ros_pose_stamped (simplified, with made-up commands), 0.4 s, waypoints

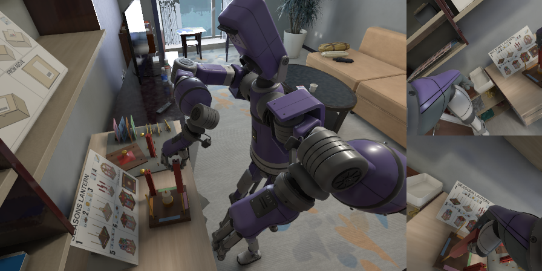R 411 155 326, 3 0 -100, 99 -15 3, 18, tips 13 28 124, 20 60 125, 7 61 125, -10 43 56. L 299 500 463, 0 0 -100, -100 0 0, 96, tips 15 12 123, 21 -106 124, 4 -106 125, -13 -107 122. Base. Camera 414 689 893, -15 -76 -63, -97 23 -4
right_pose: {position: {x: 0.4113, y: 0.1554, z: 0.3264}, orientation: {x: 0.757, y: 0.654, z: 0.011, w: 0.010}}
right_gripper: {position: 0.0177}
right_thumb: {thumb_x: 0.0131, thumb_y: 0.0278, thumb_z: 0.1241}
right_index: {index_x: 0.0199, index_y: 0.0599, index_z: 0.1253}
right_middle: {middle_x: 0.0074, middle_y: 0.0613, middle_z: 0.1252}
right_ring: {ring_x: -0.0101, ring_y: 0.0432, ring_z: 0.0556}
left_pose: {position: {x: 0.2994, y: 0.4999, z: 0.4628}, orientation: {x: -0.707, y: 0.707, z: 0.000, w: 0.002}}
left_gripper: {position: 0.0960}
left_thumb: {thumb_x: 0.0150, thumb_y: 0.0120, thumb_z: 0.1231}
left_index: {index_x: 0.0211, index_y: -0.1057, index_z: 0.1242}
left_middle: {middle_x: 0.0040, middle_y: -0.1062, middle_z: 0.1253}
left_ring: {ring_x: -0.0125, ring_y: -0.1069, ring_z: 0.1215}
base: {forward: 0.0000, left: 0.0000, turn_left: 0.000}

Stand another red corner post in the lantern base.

right_pose: {position: {x: 0.4118, y: 0.1555, z: 0.2610}, orientation: {x: 0.757, y: 0.654, z: 0.009, w: 0.010}}
right_gripper: {position: 0.0037}
right_thumb: {thumb_x: 0.0197, thumb_y: 0.0628, thumb_z: 0.1092}
right_index: {index_x: 0.0197, index_y: 0.0380, index_z: 0.1157}
right_middle: {middle_x: 0.0062, middle_y: 0.0478, middle_z: 0.1195}
right_ring: {ring_x: -0.0100, ring_y: 0.0423, ring_z: 0.0556}
left_pose: {position: {x: 0.3003, y: 0.5000, z: 0.4626}, orientation: {x: -0.707, y: 0.707, z: 0.000, w: 0.000}}
base: {forward: 0.0000, left: -0.0003, turn_left: 0.000}
